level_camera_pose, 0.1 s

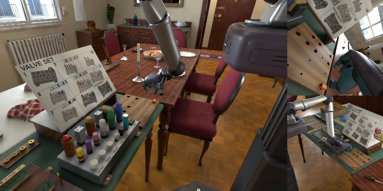R 46 421 805, 2 93 37, -90 -15 42, 19, tips 15 23 124, 15 70 125, 7 44 74, -10 41 66, -21 39 60. Base. Camera 558, 1 49 87, 100 -2 0
R512605451502593537410485542019t500500500i500500500m500500500r500500500l500500500 B500500500

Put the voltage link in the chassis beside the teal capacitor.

R518614464499589545407483533019l499500500
